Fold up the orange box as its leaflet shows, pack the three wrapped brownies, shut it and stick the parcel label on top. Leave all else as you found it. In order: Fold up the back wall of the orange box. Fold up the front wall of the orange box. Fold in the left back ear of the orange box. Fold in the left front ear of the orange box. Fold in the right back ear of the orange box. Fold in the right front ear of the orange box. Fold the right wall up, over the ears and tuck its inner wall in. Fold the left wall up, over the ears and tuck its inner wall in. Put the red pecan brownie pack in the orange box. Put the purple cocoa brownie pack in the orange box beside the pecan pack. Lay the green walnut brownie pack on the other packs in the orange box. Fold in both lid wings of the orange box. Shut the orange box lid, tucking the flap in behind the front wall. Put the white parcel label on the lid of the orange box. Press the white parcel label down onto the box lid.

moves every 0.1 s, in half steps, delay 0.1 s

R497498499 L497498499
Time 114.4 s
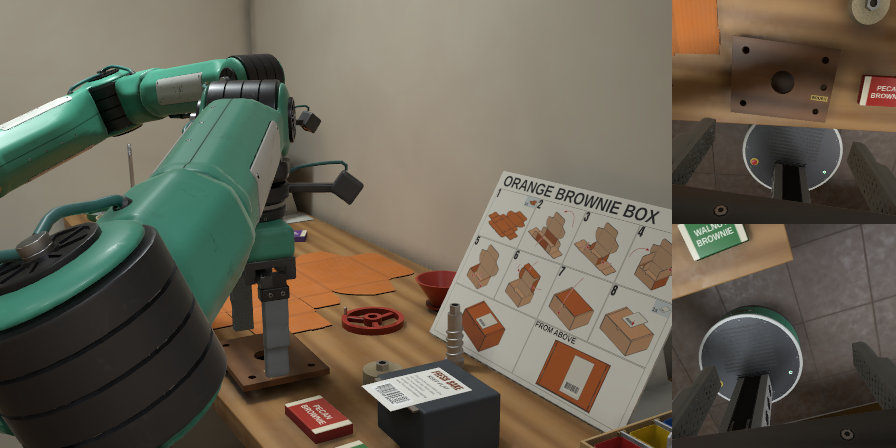C514 R479572426500600499536499407110e470533336 L468572533500600500537500407110e401528596

R497494499 L497494499
R497482499e502484503 L497482499e502486499
R498468501e502468503 L498468501e502470499
R497454502e502458503 L497454499e502460499
R496450501e503460505 L496450501e503460498
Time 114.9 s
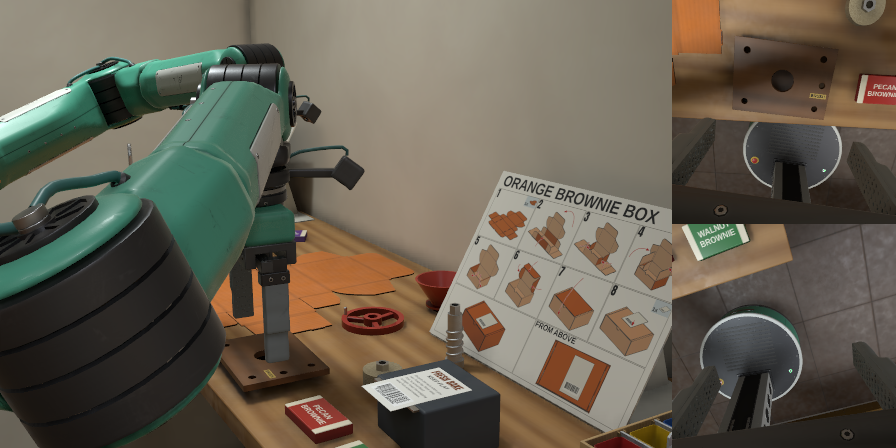C514 R479568426500600499536499407110e470530336 L468567533499600500537500407110e401525596

R497452499e502460503 L497452499e502460499
R497458499e502462503 L498458501e502462499
R498462501e502464503 L498464501e503466501
R498462501e504462502 L497462499e503466501
R498458501e501458502 L497458499e503460501
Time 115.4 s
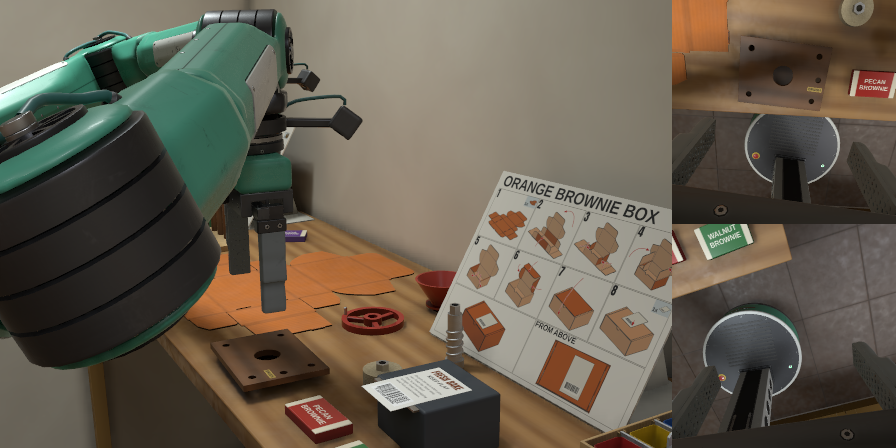C514 R479556426500600499536499407110e470519336 L468556533499600500537500407110e401514596

R497456499e501458502 L497456499e502458499
R496460498e501462502 L496460501e502462499
R497460499e502462503 L497460499e503464501
R498466501e504462502 L498466501e503464501
R497476502e504470502 L498478501e503472501
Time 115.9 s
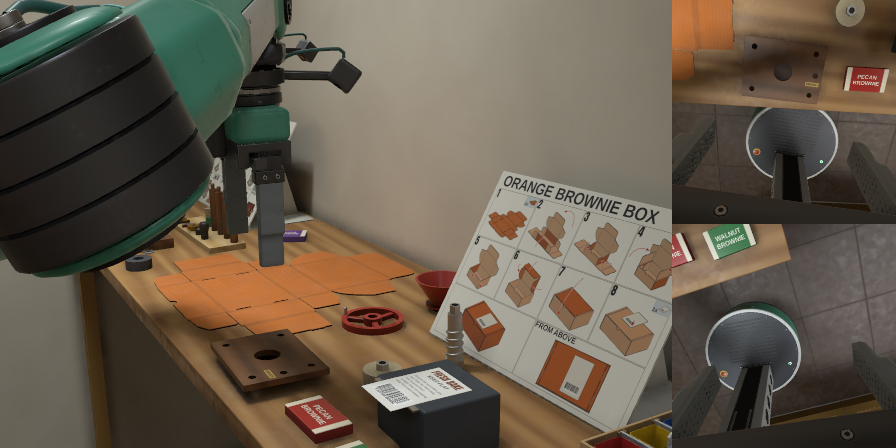C514 R479545426500600499536499407110e470506336 L468544533499600500537500407110e402502596

hold
hold
hold
hold
R497498499
B500502500
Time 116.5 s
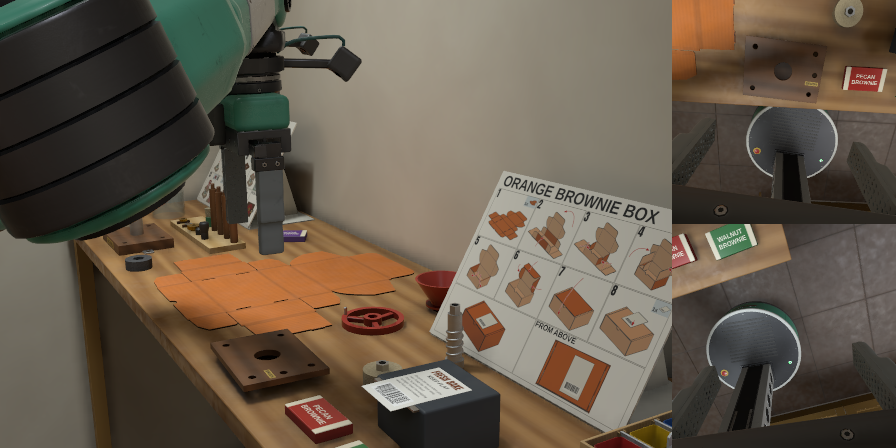C514 R479544426500600499536499407110e470505336 L468544533499600500537500407110e402500596

B502507501
B504515502
B507524504
B509533505
B512541506
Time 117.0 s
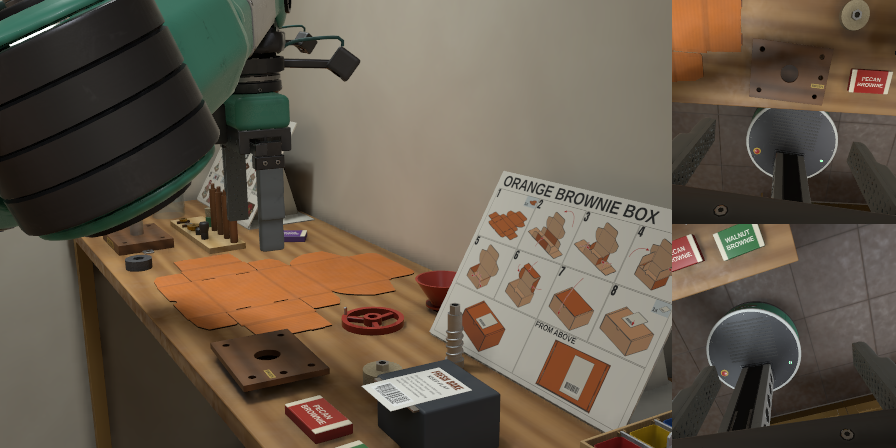C514 R479544434500600500537500407110e471505347 L467543541499600500538501407110e399500607

B514548507
B515554508
B516559509
B517563509
B518566510
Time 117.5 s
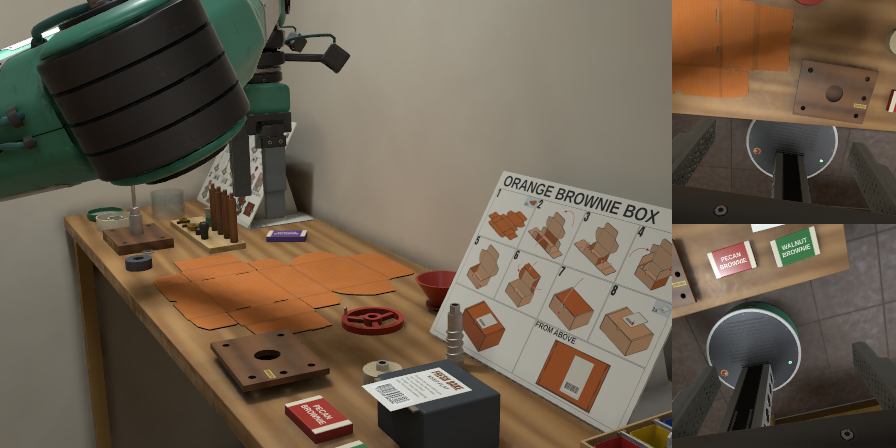C514 R476544466500600499540500408110e471505380 L461544573499600500540500408110e391500638

B519568511
B519570511
B519570510
B519569510
B518566510
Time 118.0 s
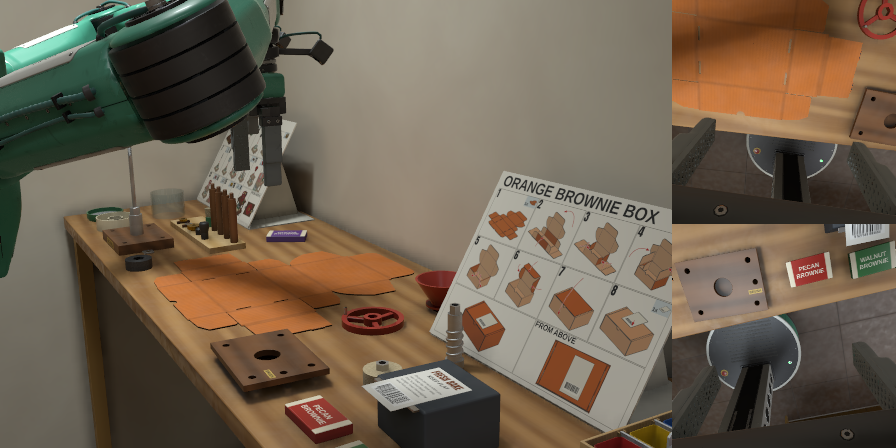C514 R471544508500600499543499410110e469505421 L452544614499600500544500410110e380500676

B517563510
B516558509
B515552508
B513545507
B511539506
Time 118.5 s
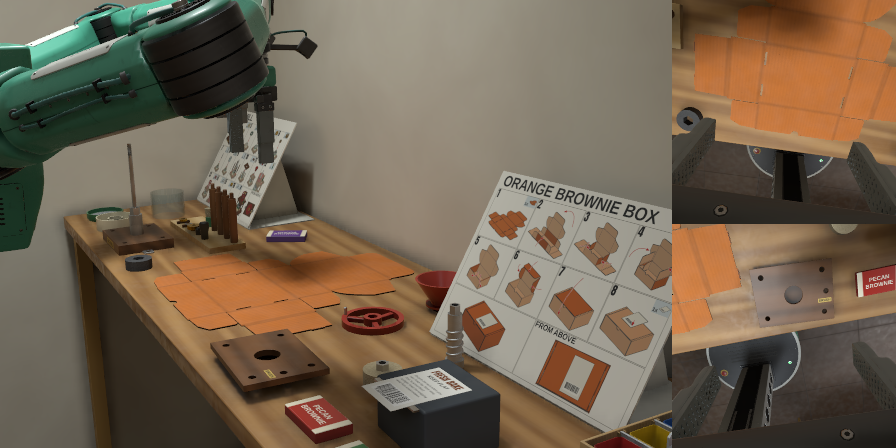C514 R465544544500600499546499411110e466505455 L443544649500600500547500412110e370500707

B509531505
B506523503
L498496494 B504514502
hold
hold
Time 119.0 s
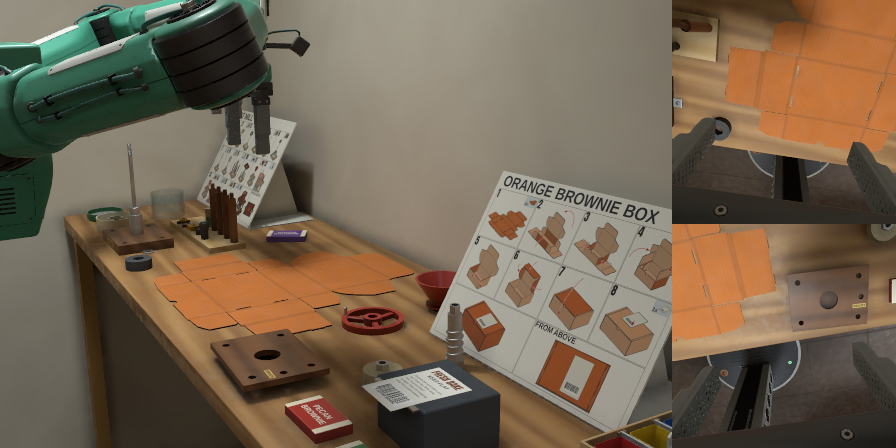C514 R463544559500600499547499412110e465505467 L439544664500600500548500412110e366500718

hold
hold
hold
hold
hold
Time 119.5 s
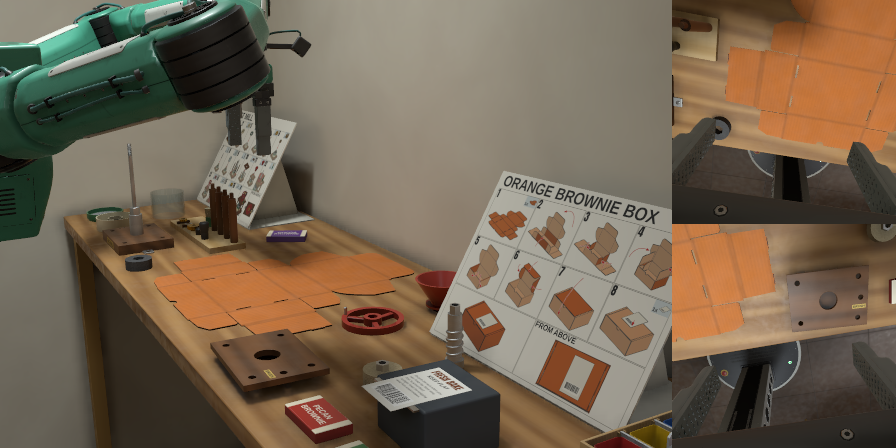C514 R463544558500600499547499412110e465505467 L440544663499600500548500412110e366500718

hold
R497502502500500500489 L500502500500496500492
R490520528503500498500 L519522511500480500500
R483540560508500497479 L542546522500462500488
R479558587512500497500 L561568533502446499500
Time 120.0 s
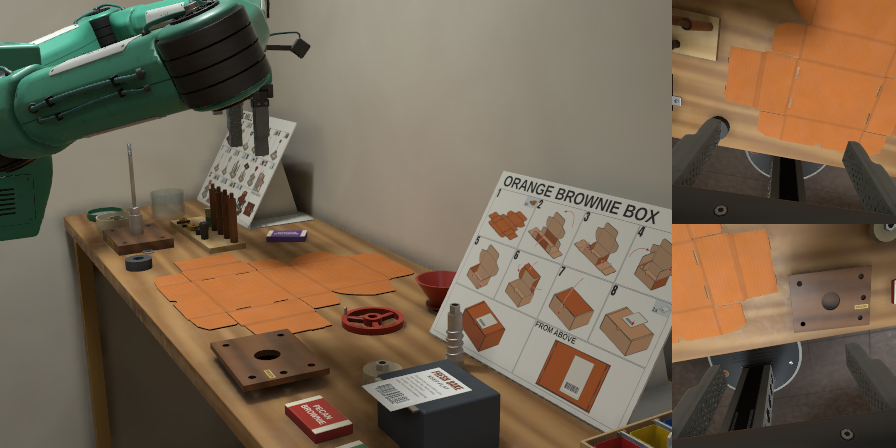C514 R462547562501600501547500412089e468505472 L442546664499600500556500417092e368502717

R477568598514500495485e539508575 L570580539501436497488
R473572603515498494500e540512584 L575584539501430497500
R469572603515498494484e538516592 L573582540501430497488
R470570602515500494500 L574580537501430497500
R470572602515500494484 L575584539501430497489
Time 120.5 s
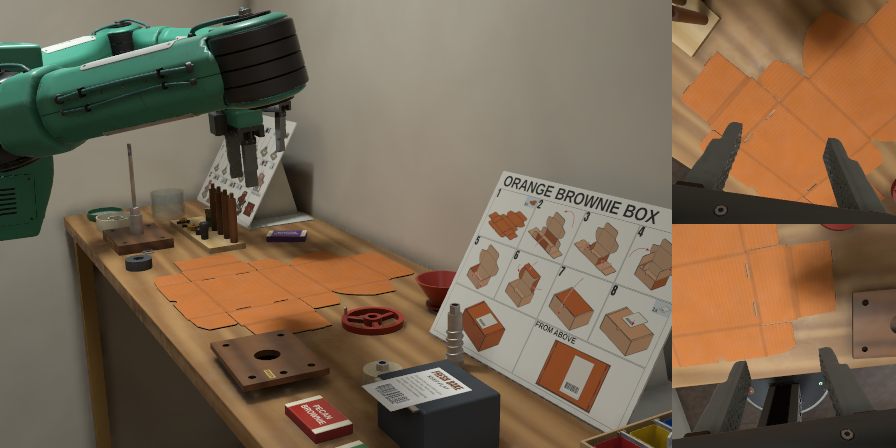C514 R456565587505599512548508413052e478509494 L462568674500600500593500462066e379511713

R472572601517500493500 L575582539501430497500
R471576600515500490486 L575584539501430497488e553540464
R465582584514502481500 L574582537499430496500
R456590566511502471489 L574580537499430496488
R449598546510504462500 L574582537501430497500
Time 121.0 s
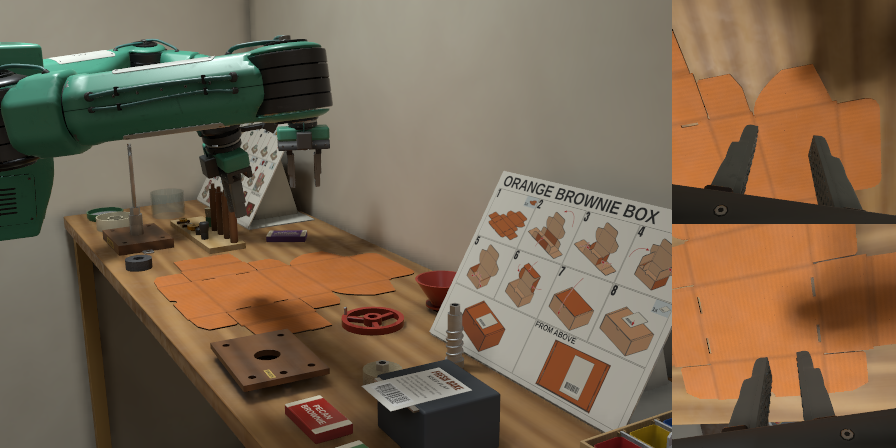C514 R449586612516596524549513414012e483519522 L482590684501600500597499525033e393523704

R449602535509506456489 L572586535501432497493
R452606525509508456500 L562598531501442497500
R456604520507506461500 L547606523501454497500
R468590514504504473500e471570585 L525594512502474496500
R482572505503502486500e478552546 L508576504
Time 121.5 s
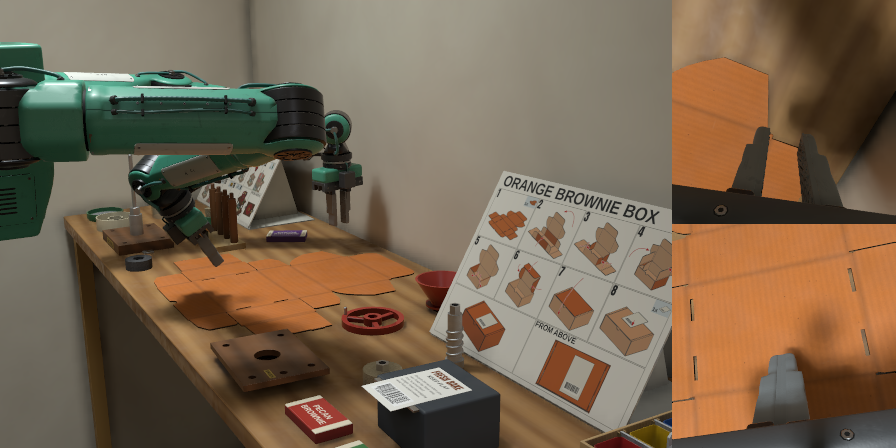C514 R438613620550582528547501412000e477538553 L498615692501600500572499569024e407540687

R494552499e490534514 L498554501502498499500
R498540497 L498540497
R499530498500500500500 L497526495
R500522500 L498516497
R500524500
